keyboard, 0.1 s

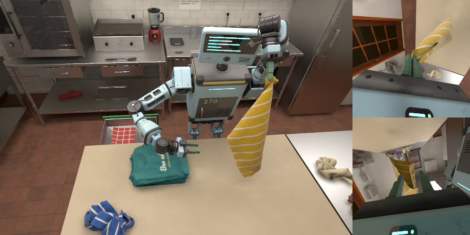R 148 959 809, 97 21 12, -12 0 99, 40. L 407 463 786, 8 82 -56, 16 55 82, 3. Base. Camera 2004, 2 67 75, 100 -3 0

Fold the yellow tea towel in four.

R> f2 L> a1 r1 w1
